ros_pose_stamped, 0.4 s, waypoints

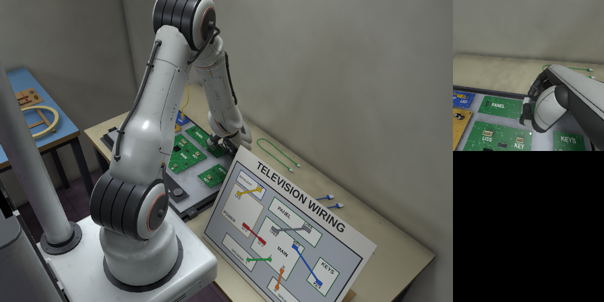R 539 347 40, -18 56 -81, 95 -13 -29, 10, tips 24 44 155, 25 89 157, 9 62 106, -14 57 94, -31 55 85. Base. Camera -111 -494 967, 47 58 -67, 78 -63 0
pose: {position: {x: 0.5386, y: 0.3469, z: 0.0399}, orientation: {x: -0.742, y: -0.595, z: -0.111, w: 0.287}}
gripper: {position: 0.0104}
thumb: {thumb_x: 0.0244, thumb_y: 0.0440, thumb_z: 0.1547}
index: {index_x: 0.0249, index_y: 0.0894, index_z: 0.1569}
middle: {middle_x: 0.0093, middle_y: 0.0620, middle_z: 0.1059}
ring: {ring_x: -0.0138, ring_y: 0.0570, ring_z: 0.0939}
little: {little_x: -0.0306, little_y: 0.0551, little_z: 0.0845}
base: {forward: 0.0000, left: 0.0000, turn_left: 0.000}

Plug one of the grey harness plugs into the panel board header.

pose: {position: {x: 0.5388, y: 0.3467, z: 0.0371}, orientation: {x: -0.742, y: -0.595, z: -0.111, w: 0.287}}
gripper: {position: 0.0106}
thumb: {thumb_x: 0.0245, thumb_y: 0.0442, thumb_z: 0.1547}
index: {index_x: 0.0249, index_y: 0.0895, index_z: 0.1568}
middle: {middle_x: 0.0092, middle_y: 0.0620, middle_z: 0.1060}
ring: {ring_x: -0.0139, ring_y: 0.0570, ring_z: 0.0934}
little: {little_x: -0.0303, little_y: 0.0551, little_z: 0.0845}
base: {forward: 0.0000, left: 0.0002, turn_left: 0.000}
